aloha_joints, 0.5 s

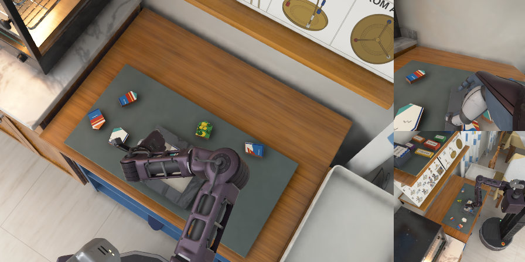R joints 98 18 -119 115 41 -81 159, 507 8 84, 29 35 -89, 78 -63 1, 34, tips 13 7 104, 13 72 105, 5 36 62, -8 34 55, -18 33 49. Torso joints 659. Base. Camera 43 -194 1402, 37 4 -93, 18 -98 3
[1.704, 0.316, -2.073, 2.014, 0.719, -1.412, 2.781, 0.43, 0.013, 0.007, 0.104, 0.013, 0.072, 0.105, 0.005, 0.036, 0.062, -0.008, 0.034, 0.055, -0.018, 0.033, 0.049, 0.659, 0.000, 0.000, 0.000]

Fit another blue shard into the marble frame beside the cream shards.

[1.618, -0.110, -2.016, 1.521, 0.826, -1.405, 2.829, 0.46, 0.013, 0.005, 0.104, 0.013, 0.074, 0.105, 0.005, 0.036, 0.063, -0.008, 0.034, 0.056, -0.018, 0.033, 0.050, 0.659, 0.000, 0.000, 0.000]
